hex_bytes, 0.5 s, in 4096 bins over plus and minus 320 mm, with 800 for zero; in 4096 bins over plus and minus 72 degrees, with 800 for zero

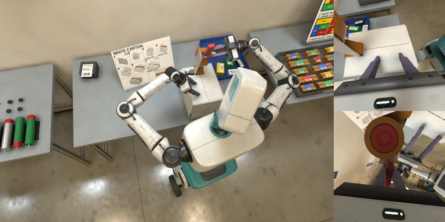R 220 834 734, -97 19 -14, 19 26 -95, 22. L 194 1024 630, 61 78 13, 21 0 -98, 70. Base. Camera 1264, 1 91 42, 100 -1 0

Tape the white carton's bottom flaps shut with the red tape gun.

7B49AD7F6836800701FFC7F780080A7FA8017FC733800800800
